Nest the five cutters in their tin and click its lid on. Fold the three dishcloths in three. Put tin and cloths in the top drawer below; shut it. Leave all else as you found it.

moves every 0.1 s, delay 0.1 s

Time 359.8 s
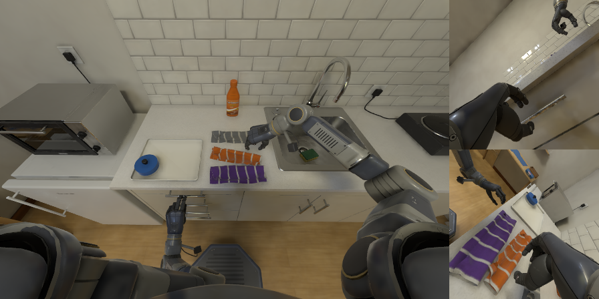C551 R532627357500598520400500500022t515521624i516573626m507544574r490540566l478539559e605585290 L451678315500541591500591459036t515478624i523428625m506427625r490460565l479461559e486620241 E500552

L498508516t499502501i500499501m500499501r500500501l500500501
L499507512t500495500i500502500m500503500r500500499l500500499
L499504507t500503501i500498501m500500501r500500501l500500501
L499501503
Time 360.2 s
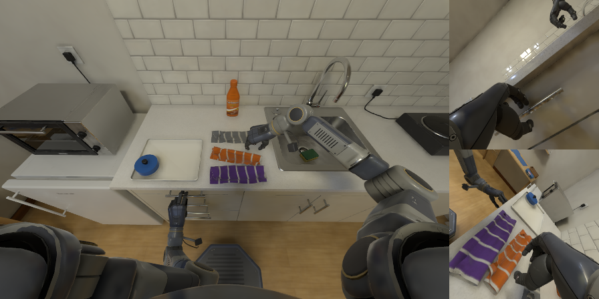C551 R532627357500598520400500500022t515521624i516573626m507544574r490540566l478539559e605585290 L451681322500541591500591459031t515475624i523429625m506429625r490460566l479461559e482623243 E500552

Lm500499500
Lt500502500
hold
Lt500495500i500506500m500504500
Li500507500m500505500
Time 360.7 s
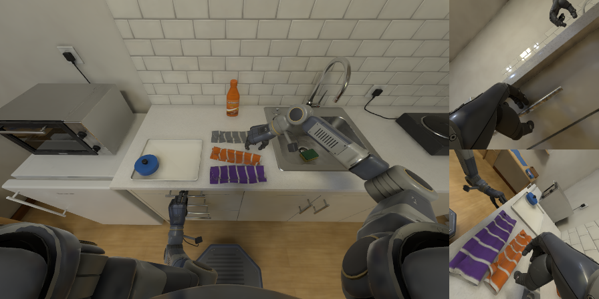C551 R532627357500598520400500500022t515521624i516573626m507544574r490540566l478539559e605585290 L451682323500541591500591459034t515477625i523429626m506429625r490460566l478461560e481623243 E500552

Lt500495500i500507499m500505500
Lt500495500i500507500m500505500
Lt500495500i500506500m500505500
Li500505500m500505500
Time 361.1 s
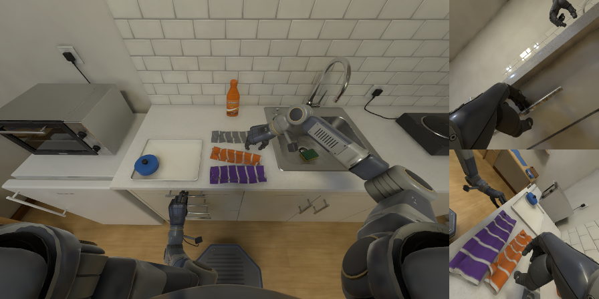C551 R532627357500598520400500500022t515521624i516573626m507544574r490540566l478539559e605585290 L451682323500541591500591459019t515470625i523438626m506436625r490460566l478461560e481623243 E500552

Lt500495500i500507500m500505500
Lt500495500i500506500m500505500
Lt500495500i500503500m500505500
Lt500495500i500501499m500505500
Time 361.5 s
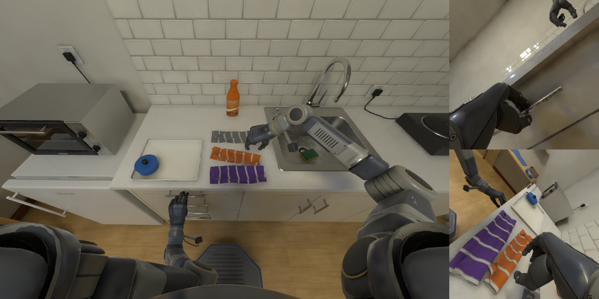C551 R532627357500598520400500500022t515521624i516573626m507544574r490540566l478539559e605585290 L451682323500541591500591459008t515465625i524443627m506441625r490460566l478461560e481623243 E500552

Lt500498499i500505498m500501499
Lt501484494i498512496m499507496r500500498l500500498
Lt503470485i496519492m499514491r500500497l501500497
Lt505462478i494524489m499519489r500500497
Lr500500497l501499497
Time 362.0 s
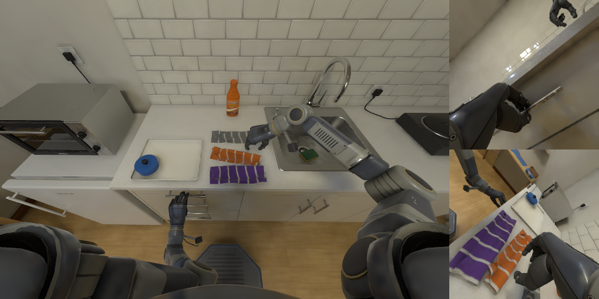C551 R532627357500598520400500500022t515521624i516573626m507544574r490540566l478539559e605585290 L451682323500541591500591459003t515462624i525445626m506444625r490460565l478461559e481623243 E500552

Lr500500497
Lt506466480r500500497l500500498
Li495523489r500500497l500500498
hold
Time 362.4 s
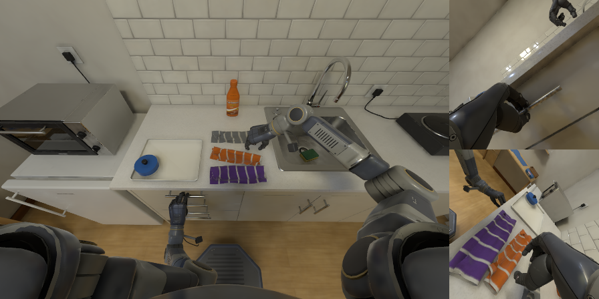C551 R532627357500598520400500500022t515521624i516573626m507544574r490540566l478539559e605585290 L451682323501541591500591459000t515459623i523446626m504446624r490460561l479460555e481623243 E500552

L499498496r500499497l500499498
L499498493
L499498488
L499498481t506466481i494524488r499499499l500499498
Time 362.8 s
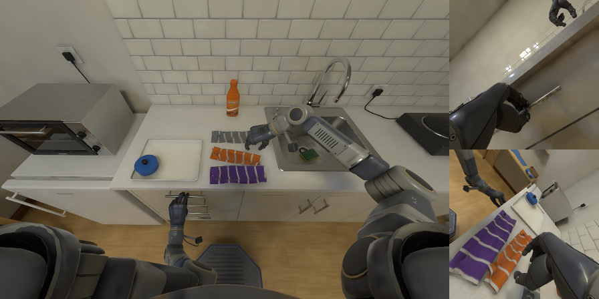C551 R532627357500598520400500500022t515521624i516573626m507544574r490540566l478539559e606585290 L451682323501541591500591459000t515459623i524445626m504445624r490459558l479459553e481623242 E500552

L499498475t506465480i494523489
L499498471
L499498472r500499499
L499498476
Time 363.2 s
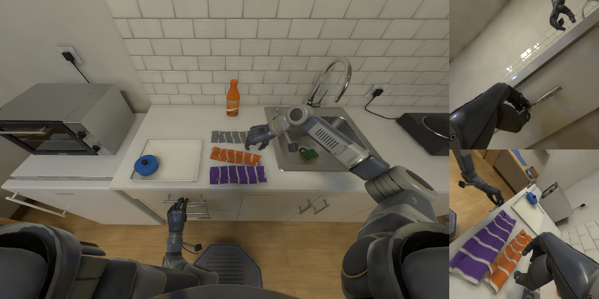C551 R532627356500598520400500500022t515521624i516573626m507544574r490540566l478539559e606585289 L451682315500541591500591459000t515459623i526446626m504446624r490458557l478458551e483622241 E500552

L499498478
L499498478t505465479i493520490m500513492r500499499
L499498477
L500498476
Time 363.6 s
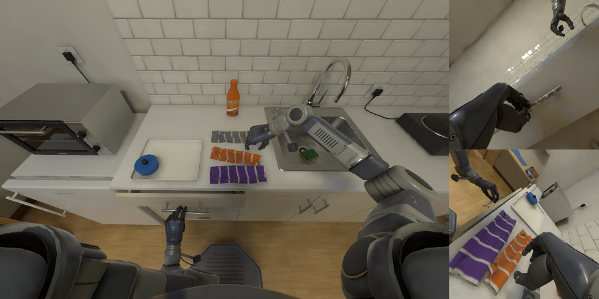C551 R532627357500598520400500500022t515521624i516573626m507544574r490540566l478539559e605585290 L451682305500541591500591459000t515459623i525447626m506448624r490458556l478458551e484622239 E500552

L500498476
L500498481
L500498488
L500498494
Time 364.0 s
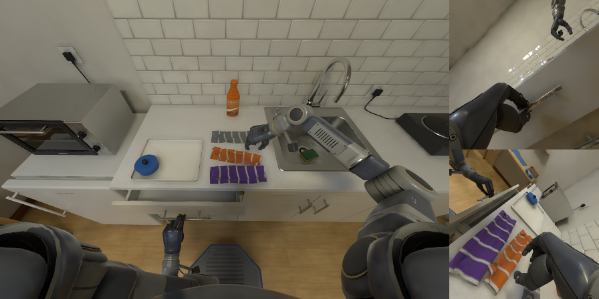C551 R532627357500598520400500500022t515521624i516573626m507544574r490540566l478539559e606585290 L451683297500541591500591459000t516458622i524448625m509449623r490457556l478458551e484622237 E500552

hold
hold
Lt506465479i495519491
L500498497
L500498493499500500500
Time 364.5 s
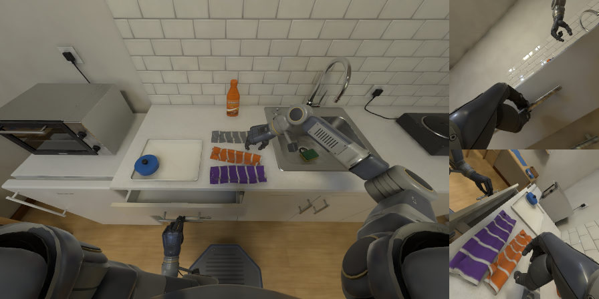C551 R532627357500598520400500500022t515521624i516573626m507544574r490540566l478539559e606585290 L451683296500541591500591459000t515458622i524447625m508449623r490457556l478458551e484622237 E500552

L499497488497500500500
L499497480495500500500
L499497475493500500500
L499496472492500500500
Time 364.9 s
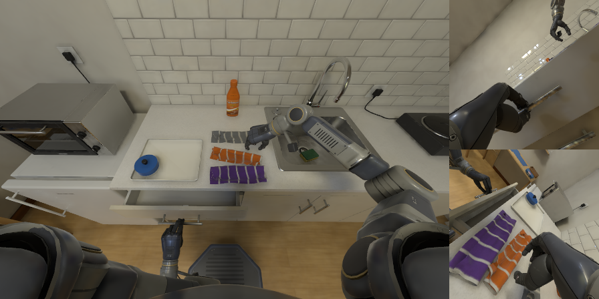C551 R532627357500598520400500500022t515521624i516573626m507544574r490540566l478539559e606585290 L451683291501545589500589455000t515458622i522447625m508449623r490457556l478458551e485620236 E500552

L500496472493500501500
L500496473493500501500
L499496473492500500500
L500496472492500500500i497518491m497513492
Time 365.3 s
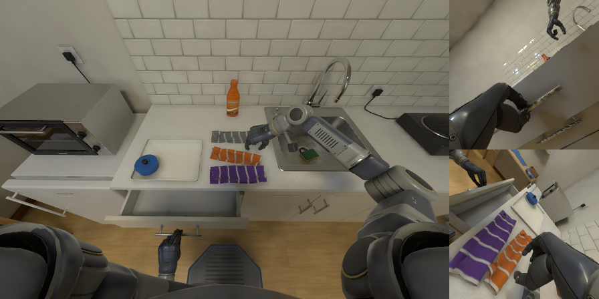C551 R532627357500598520400500500022t515521624i516573626m507544574r490540566l478539559e606585290 L451683281500555583499583445000t515458622i522448625m508449623r490457556l478458551e490617233 E500552

L500496472492500500500
L500496473492500500500
L499496474493500500500i497517492m500508495e508490485
L499496479495500500500e506491485
